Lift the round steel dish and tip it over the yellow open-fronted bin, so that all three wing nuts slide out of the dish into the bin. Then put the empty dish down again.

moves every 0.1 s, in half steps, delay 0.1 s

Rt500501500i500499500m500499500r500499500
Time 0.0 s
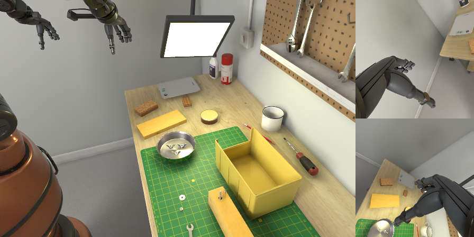C538 R441573446500600500516500599081t513490603i518589604m503590605r489590602e391508365 L366579482500600499483499401081t513510603i518411604m503411605r489410602e296511418

R502506498500502500500t500512501i500488501m500488500r500488500
R509516498498506498500t500512501i500486501
R517536496499512496500t500514500i500487500m500488500r500489500
R526558491497520493500t500512500i500489500m500488500r500489500
R534574483496524491500t500513500i500489500m500488500r500488500
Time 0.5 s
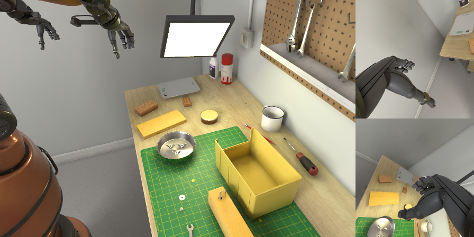C538 R444579445502600499523500597058t513504604i518573605m503576605r490577602e392508366 L366579482500600499483499401081t513510603i518411604m503411605r489410602e296511418

R540582476496526491500t500506500i500495500m500490500r500489500
R541584470498528489500t500505500i500496500r500495500
R539584463500526490500t500503500i500497500m500499500r500497500
R530568466500520492500t501513498i500491499m500498499
R519542478499512494500t500504500i500497500m500497500
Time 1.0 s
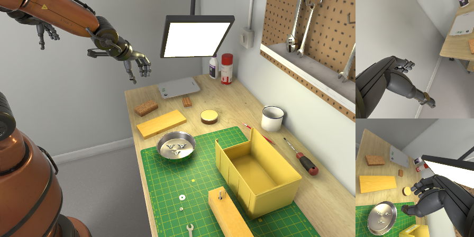C538 R455602437510599496546499589037t513515604i518564605m503565605r490565602e398510371 L366579482500600499483499401081t513510603i518411604m503411605r489410602e296511418

R511528486501508496500t500498500i500502500m500499500
R509524486501506496500
R509524486499506496500
R511522486501506496500
R511522486501506496500
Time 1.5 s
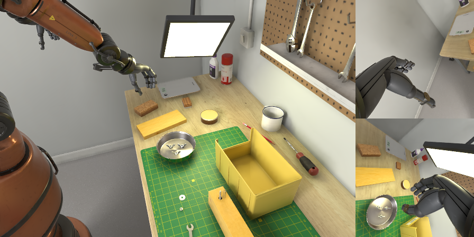C538 R458610433514599495552497585036t513516604i518564605m503563605r490564602e402512373 L366579482500600499483499401081t513510603i518411604m503411605r489410602e296511418

R513536476503508497500e525512497
R521560462506510493500e544524495
R528586445509514488500e566538490
R528596439513516487500
R519592441517512487500
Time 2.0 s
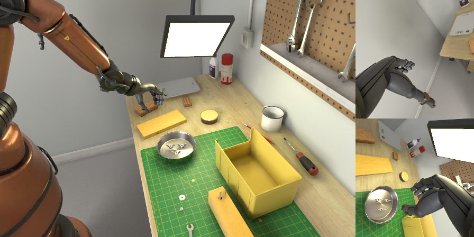C538 R464625424521598498560489580036t513515604i518564605m503563605r490564602e411517373 L365579482500600499483499401081t513510603i518411604m503411605r489410602e296511418

R510588447521506486500
R500584453528504486500
R492576463532502486500
R485566476533500489500
R480552487533500491500
